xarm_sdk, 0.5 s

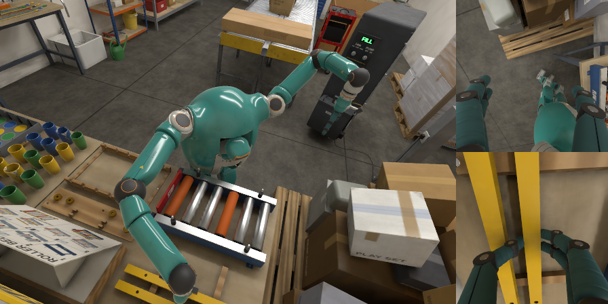R 550 -390 31, -3 2 -100, -71 70 4, 20, tips 0 -18 145, 12 18 146, -12 18 146. L 253 418 337, 0 0 -100, 45 -89 0, 126, tips 0 75 145, 12 -74 147, -12 -74 147. Base. Camera 697 -421 930, -56 38 -73, 44 89 12
right.set_servo_cartesian([550.0, -390.3, 31.2, 177.8, -0.2, -134.5])
right.set_gripper_position(132)
right.move_thumb(0.0, -18.3, 144.9)
right.move_index(11.5, 18.3, 146.4)
right.move_middle(-11.5, 18.5, 146.1)
left.set_servo_cartesian([253.4, 417.9, 336.9, 179.9, 0.1, 26.6])
left.set_gripper_position(850)
left.move_thumb(0.0, 75.1, 145.4)
left.move_index(11.5, -74.1, 146.5)
left.move_middle(-11.5, -74.1, 146.5)
base.move(0.0, 0.0, 0.0)

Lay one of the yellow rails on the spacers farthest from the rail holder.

right.set_servo_cartesian([536.6, -375.6, 133.4, 177.9, -0.1, -134.5])
right.set_gripper_position(31)
right.move_thumb(0.0, 11.6, 129.3)
right.move_index(11.5, -6.1, 135.5)
right.move_middle(-11.5, -4.9, 136.2)
left.set_servo_cartesian([253.2, 418.0, 337.1, 179.9, 0.0, 26.6])
